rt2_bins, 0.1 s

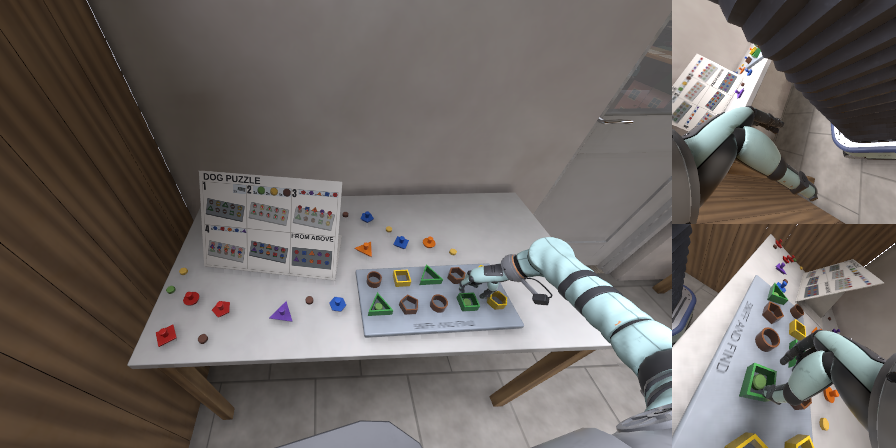R 381 -480 839, 0 -1 -100, 56 83 0, 23, tips 12 15 105, 13 64 105, 5 37 59. L 68 330 814, 0 0 -100, -62 79 0, 81, tips 13 10 103, 18 -89 104, 3 -90 105. Base. Head -15 43. Camera 87 -22 1487, 69 -19 -70, -25 -97 1

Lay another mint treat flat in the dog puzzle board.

0 128 128 128 128 128 128 184 128 128 128 128 128 128 128 128 128 128 128 128 128 128 128 0 128 128 128 128 128 128 128 128 128 128 128 128 128 128
